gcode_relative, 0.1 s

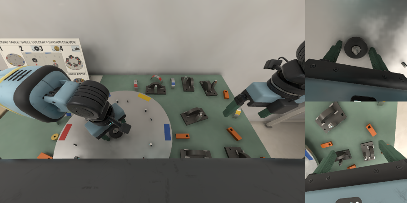R 353 -310 1005, 0 0 -100, -4 -100 0, 110. L 331 148 903, 0 0 -100, -74 68 0, 70. Base. Head 0 54. Camera 186 0 1305, 59 0 -81, 0 -100 0

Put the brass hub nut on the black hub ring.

T2 G91 G1 X1.9 Y2.0 Z6.7
